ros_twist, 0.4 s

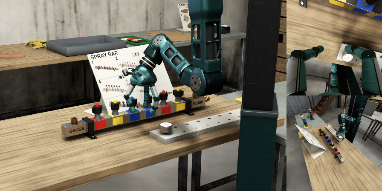R 290 -107 126, 0 0 -100, -84 -54 0, 66, tips 0 -42 152, 36 21 152, -35 20 153. Base. Camera -82 1456 647, 22 -93 -28, -97 -23 0

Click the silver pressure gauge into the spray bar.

twist: {linear: {x: -0.153, y: -0.057, z: -0.077}, angular: {x: 0.00, y: 0.00, z: -0.26}}
gripper: {position: 0.066}
thumb: {thumb_x: 0.000, thumb_y: 0.000, thumb_z: 0.000}
index: {index_x: 0.000, index_y: 0.000, index_z: 0.000}
middle: {middle_x: 0.000, middle_y: 0.000, middle_z: 0.000}
cmd_vel: {linear: {x: 0.000, y: 0.000}, angular: {z: 0.000}}
